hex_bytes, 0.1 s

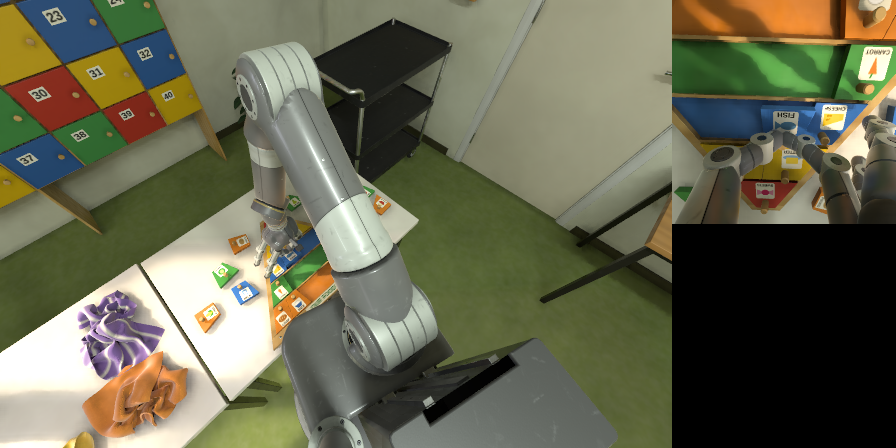R -173 896 449, 1 100 0, -73 1 -68, 0, tips 0 -12 174, 30 107 170, 0 5 175, -30 107 170. Base. Camera 945, 0 85 53, 100 0 0

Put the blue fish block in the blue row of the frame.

800800800800800800FFF80072087280091F72E8009338BC80091D72E800800800
